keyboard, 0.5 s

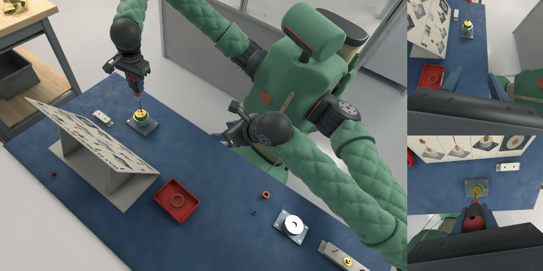R -188 661 650, 0 100 0, -89 0 46, 32. L 113 629 449, -46 75 48, 73 0 69, 58. Base. Camera 900, 7 82 56, 100 -8 0

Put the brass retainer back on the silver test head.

R> d3 f6 s2 q3 x32
